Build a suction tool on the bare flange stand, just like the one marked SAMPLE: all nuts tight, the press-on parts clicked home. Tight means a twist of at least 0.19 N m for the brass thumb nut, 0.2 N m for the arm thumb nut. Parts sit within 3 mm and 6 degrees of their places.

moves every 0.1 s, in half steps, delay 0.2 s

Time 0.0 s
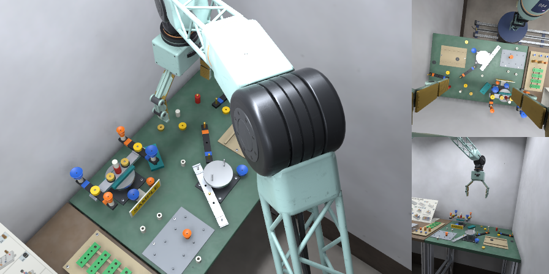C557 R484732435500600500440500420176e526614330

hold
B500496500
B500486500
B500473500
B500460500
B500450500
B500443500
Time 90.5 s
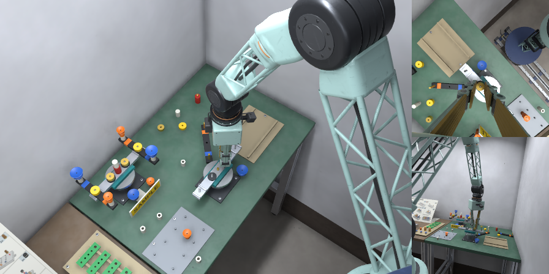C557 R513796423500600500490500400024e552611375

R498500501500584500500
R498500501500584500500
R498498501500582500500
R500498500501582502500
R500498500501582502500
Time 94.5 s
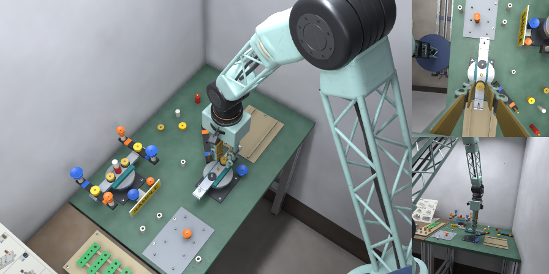C557 R513796424499600500414500551032e552611375

R500500500502416499500
R500498500500416500500
R500500500500416500500
R500500500500414500500
R500500500500414500500
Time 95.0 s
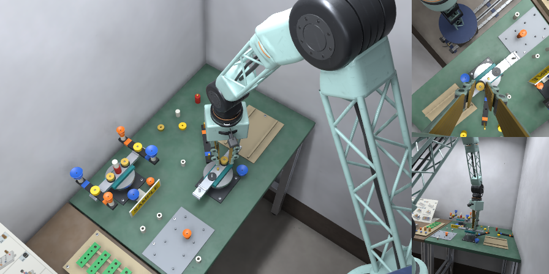C557 R513796424500600500403500475032e552611375

R501500502500416500500
R500500500500416500500
R500500500502416499500
R500500500502416499500
R500500500500416500500
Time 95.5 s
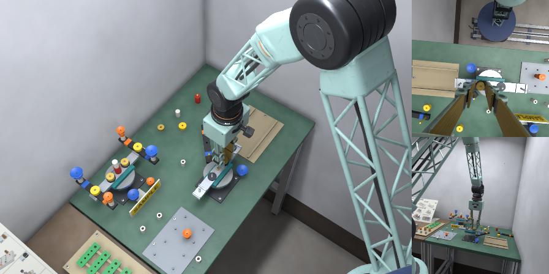C557 R513796424499600500449500414032e552611375

R500500500500416500500
R500500500500416500500
R500500500500416500500
R500500500500418500500
R500500500500420500500
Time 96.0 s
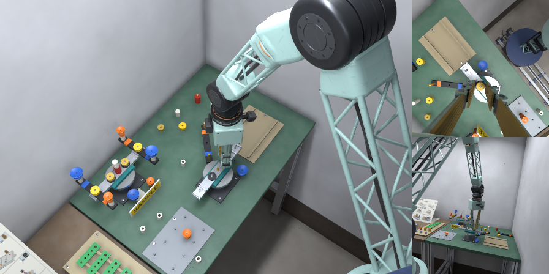C557 R513796424500600500525500403032e552611375

R500500500502420499500
R500500500502436499500
R499500498500460500500
R500500500500480500500
hold
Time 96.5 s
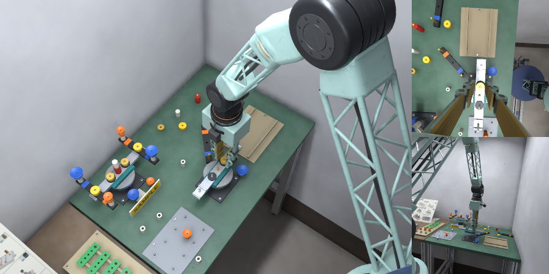C557 R513796423500600500578500437032e552611375

R500500500
R498500501500502500479
R500500500
hold
hold
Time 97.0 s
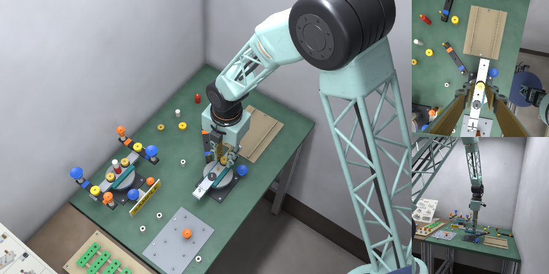C557 R512796424500600500583500444032e552611375

hold
hold
hold
hold
R500500500500534500500
R500500500500570500500
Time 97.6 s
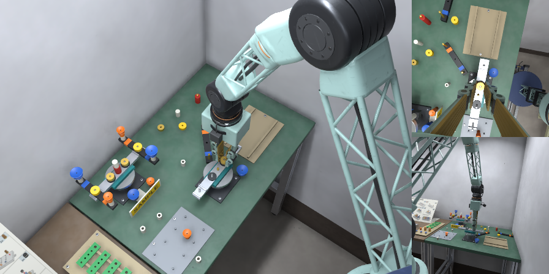C557 R513796423500600500583500444023e552611375

R500500500500584500500
R500500500500584500500
R500500500500584500500
R500500500500584500500
R500500500500584500500
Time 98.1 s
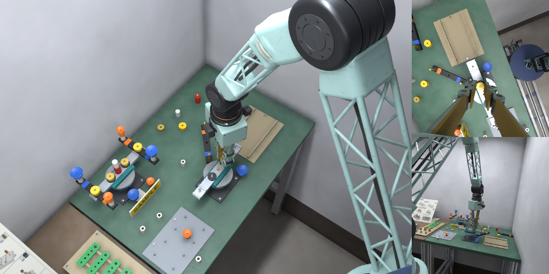C557 R513796423500600500525500403023e552611375

R500500500500584500500
R500500500500584500500
R500500500501584502500
R500500500501586502500
R500500500500586500500
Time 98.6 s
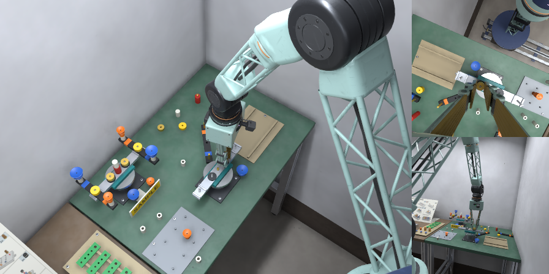C557 R513796423500600500450500414023e552611375

R500500500498584501500
R500500500498584501500
R500500500500584500500
R500500500500584500500
R500500500500584500500
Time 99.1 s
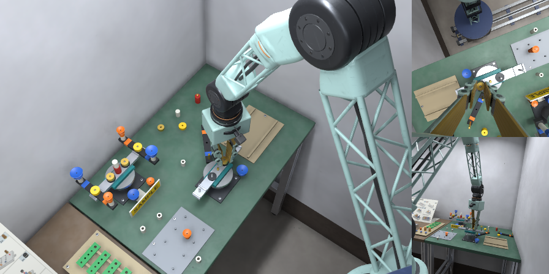C557 R513796424500600500403500475023e552611375

R500500500500584500500
R500500500500586500500
R500500500500586500500
R500500500501584502500
R500500500501584502500
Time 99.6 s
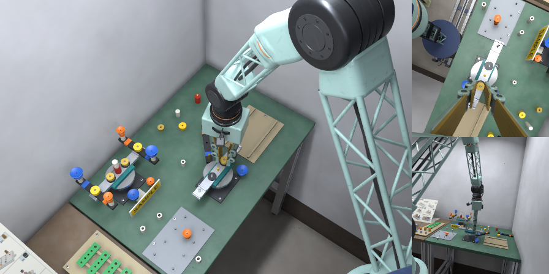C557 R513796424500600500414500550023e552611375

R500500500500586500500
R500500500498586501500
R500500500500568500500
R500500500501544502500
R498500501500522500500
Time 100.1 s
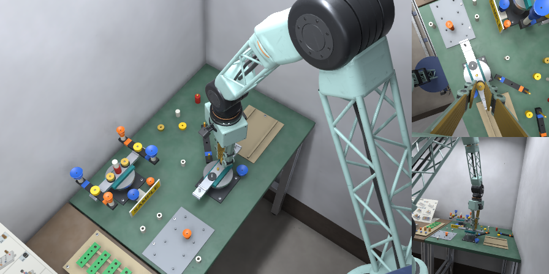C557 R513796424500600500468500595025e552611375

hold
hold
R500500500
hold
hold
hold
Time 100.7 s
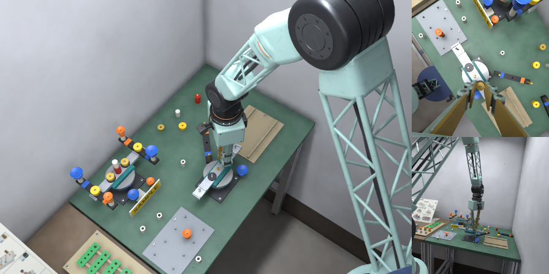C557 R513796424500600500477500597024e552611375

R500500500500500500510
R500500500500500500508
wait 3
R497488502
R491472508501500502507
R474460522501490502500
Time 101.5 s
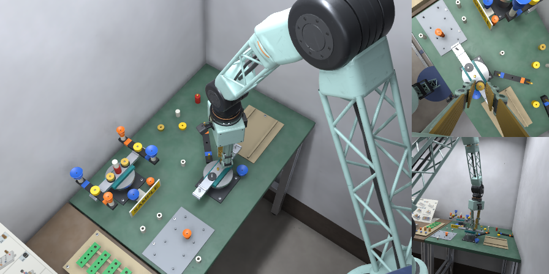C557 R513796424500600500477500597033e552611375

R451462542501474502500
R437472557500454500500
R435484558501436502500
R437494554502426503500
R441500552505424504500
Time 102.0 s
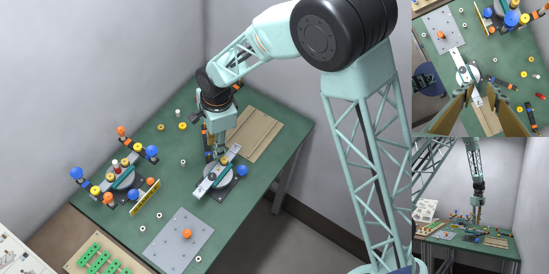C557 R502787433499600500454500589040e550612375

R442502551505426504500
R442502551505426504500
R444500549507426503500
R444500549508424504500
R444500549508424504500
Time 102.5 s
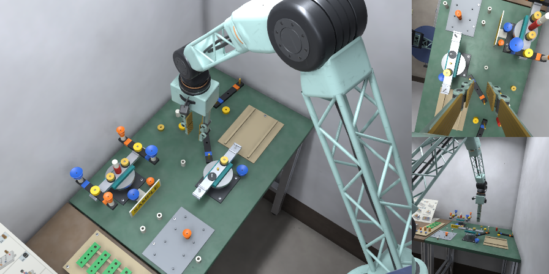C557 R487787446498600501408498539040e542620382

R444502549507426503500
R443502548507426503500
R444506549508426504500
R444512549509426503500
R446518548509428503500
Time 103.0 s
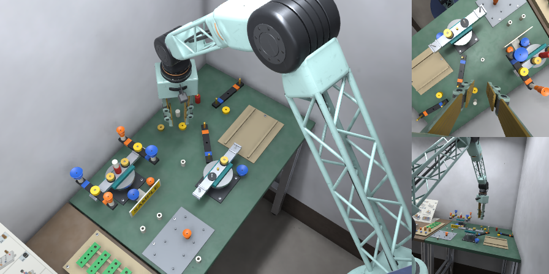C557 R472787459495600502404496471040e535628389

R448536544509428503500
R451554545509430503500
R460580537508446502500
R473600525507468503500
R487598513505486504500
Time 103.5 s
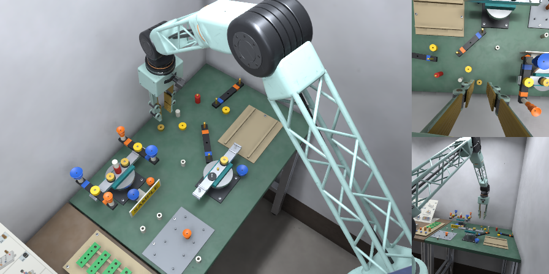C557 R458796471493600503443499418040e526643398

R496580505
R500550500
R502524499
R502508499
hold
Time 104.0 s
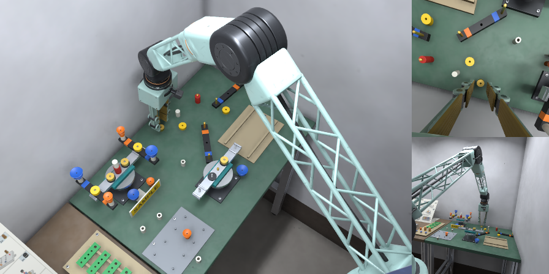C557 R455815474492600504451500413040e521653404

hold
hold
R500502500
R500512500
R500524500
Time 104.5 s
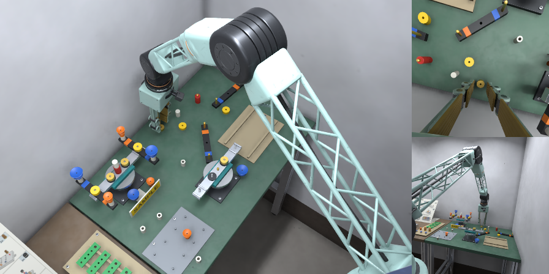C557 R455816473491599505451500413040e521652404

R500528500
R500524500
hold
hold
hold
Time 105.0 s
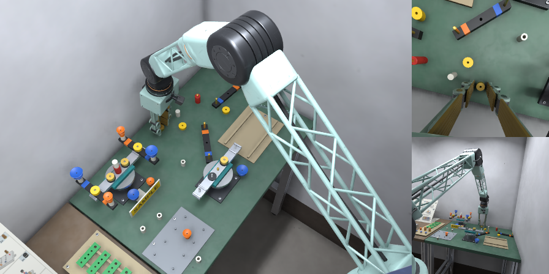C557 R455821473491599505451500413040e519656405

R500500500500500500474
hold
hold
hold
hold
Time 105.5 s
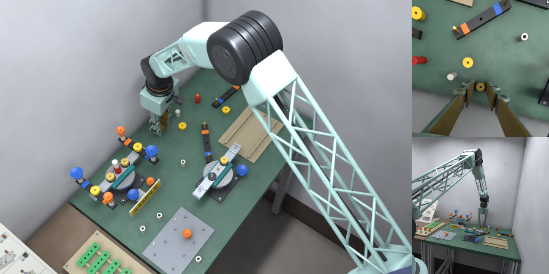C557 R455821473491599505451500413025e519656405

hold
hold
hold
R500480500
R499454498
R504418495500496500500
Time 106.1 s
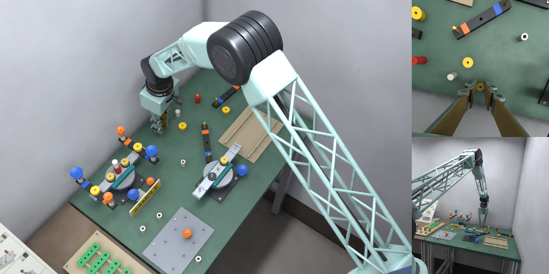C557 R455821473491599505451500413023e519656405

R509400489501488497500
R520396472499466496500
R532408454500442493500
R542436443499426491500
R545460438499420491500
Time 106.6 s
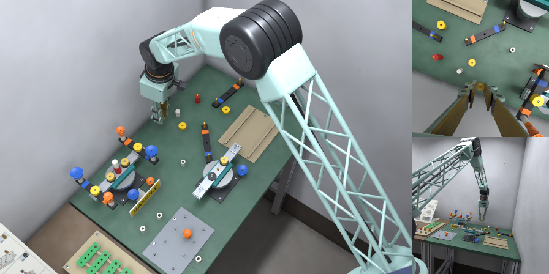C557 R459797468491599505473502404023e528638395

R547482437497418492500
R549492433496420491500
R549498433496420493500
R550502431496418493500
R551500432494418494500
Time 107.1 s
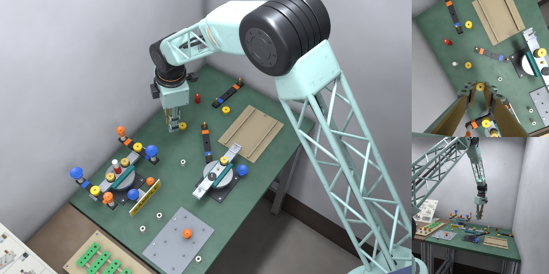C557 R472791451494600501544503410023e535626386

R550500431494420494500
R550500431492420496500
R550502431493418497500
R551502432493418497500
R553502431492420498500
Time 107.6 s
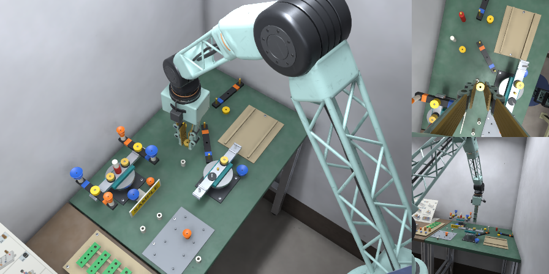C557 R485791433498600496593500464023e540619378

R557500426492426498500
R559502422492434498500
R552504430494456499500
R541508446494478499500
R523506470
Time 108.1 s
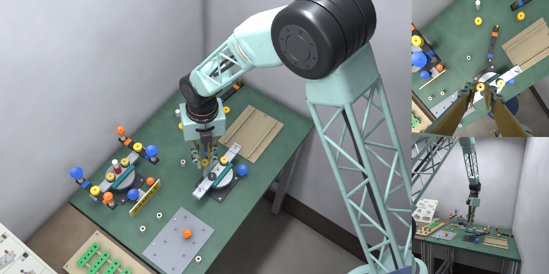C557 R499791414501600493597501524023e546611370

R509506489
R501504497498500497500
hold
hold
hold
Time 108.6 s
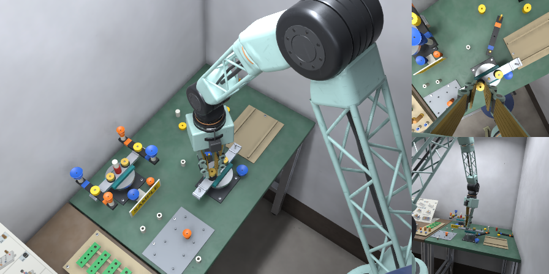C557 R502792410503600490596500527023e546611370

R500508500
R500514500
R500520500
R502516499
R500510500
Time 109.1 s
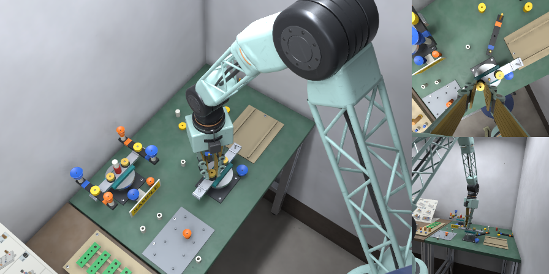C557 R502795410503599490596500527023e545612371

hold
hold
R500500500
hold
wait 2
R500500500500500500510
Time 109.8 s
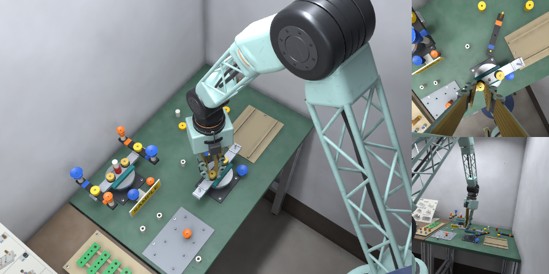C557 R502796410503600491596500527023e544613371

R500500500500500500509
hold
hold
R500500500503500501500
R500502500509500503500
R501502497515500504500
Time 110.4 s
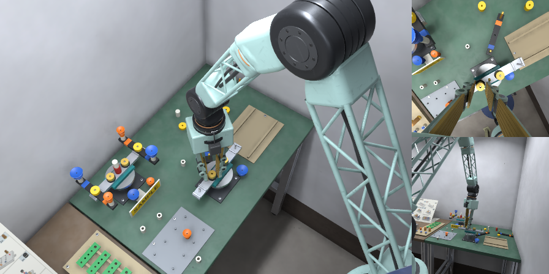C557 R502796410503600491596500527032e544613371

R501498497513500506500
R499496498508500502500
hold
hold
R501500502500500500500
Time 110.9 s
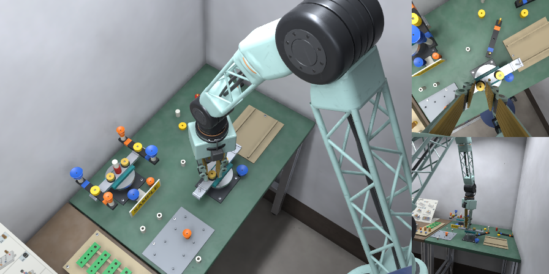C557 R502796410500600500596500527032e545610367

hold
R500500500500500500486
hold
hold
hold
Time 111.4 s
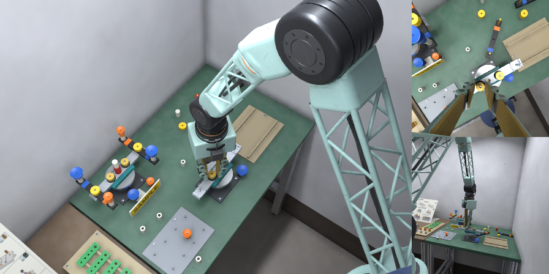C557 R502796410500600500596500527024e545610367

hold
R500500500500500500494
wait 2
R500500500500532500500
R500500500500566500500
R500500500500580500500
R500500500500580500500
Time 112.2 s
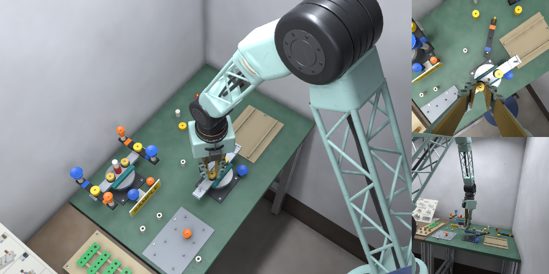C557 R502796410500600500600500504023e545610367

R500500500500582500500
R500500500500584500500
R500500500500582500500
R500500500500582500500
R500500500500582500500
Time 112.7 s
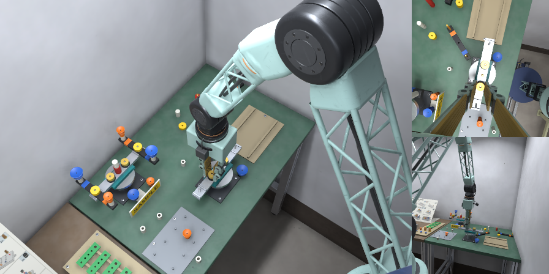C557 R503796410500600500575500434023e546610367

R500500500500582500500
R500500500500582500500
R500500500500582500500
R498500501500582500500
R498500501500582500500
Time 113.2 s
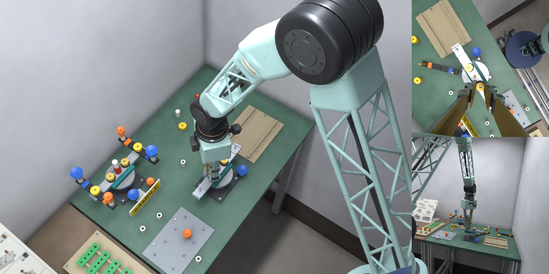C557 R503796410500600500509500400023e546610367

R498500501500582500500
R498500501500582500500
R498500501500582500500
R498500501500584500500
R498500501500584500500
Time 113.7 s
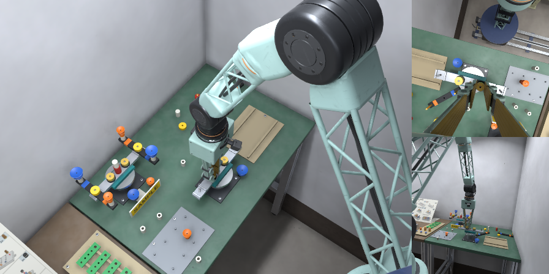C557 R503796410500600500444500417023e545610367

R498500501500582500500
R500500500500582500500
R500500500500582500500
R500500500500582500500
R500500500500582500500
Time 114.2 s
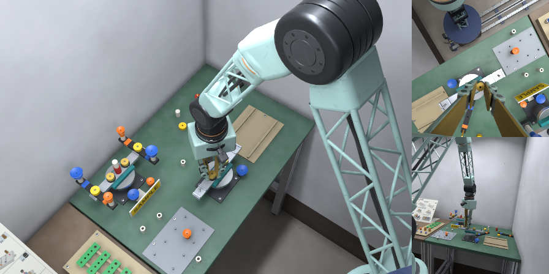C557 R502796410500600500401500488023e545610367

R501500502500582500500
R501500502500582500500
R500500500500582500500
R500500500502582499500
R500500500500582500500
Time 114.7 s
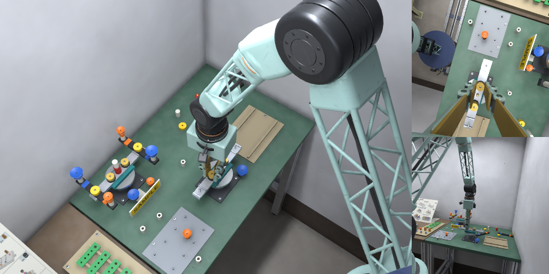C557 R502796410500600499415500553023e545610367

R501500502500582500500
R501500502500584500500
R500500500500584500500
R500500500500582500500
R500500500500582500500
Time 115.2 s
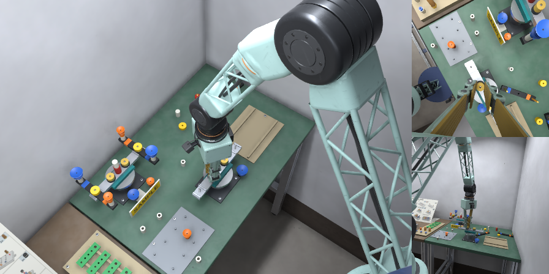C557 R502796410500600500484500599023e545610367

R500500500500580500500
R500500500500564500500
R500500500500542500510
R500500500500520500509
hold
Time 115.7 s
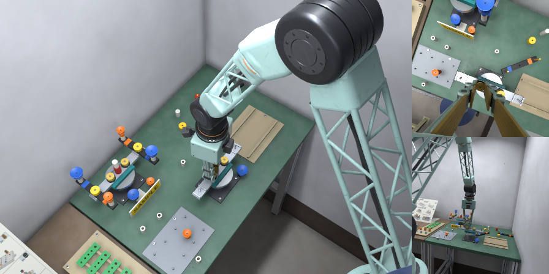C557 R502796410500600500542500591023e545610367

hold
hold
R500498500500476500500
R500500500500442500500
R500500500500422500500
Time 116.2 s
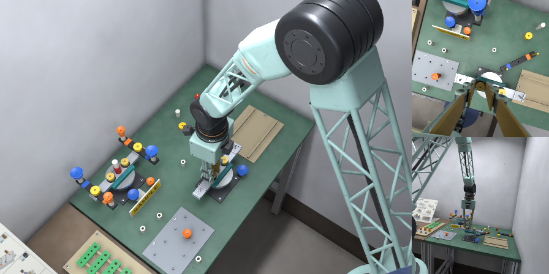C557 R502796410500600500541500591032e546610367

R500500500500418500500
R500500500500418500500
R500500500500416500500
R500500500500416500500
R500500500500418500500
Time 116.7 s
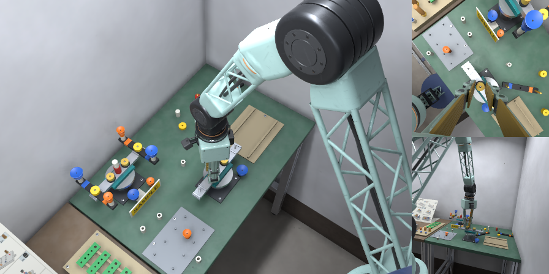C557 R502796410500600500468500595032e545610367

R500500500500418500500
R500500500500418500500
R500500500500418500500
R501500502500418500500
R500500500500418500500
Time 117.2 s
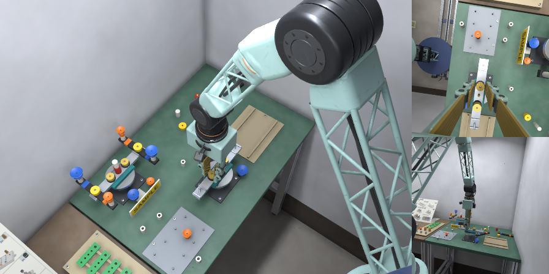C557 R502796410500600500411500546032e545610367

R500500500500418500500
R500500500500416500500
R500500500500416500500
R500500500500418500500
R500500500500418500500
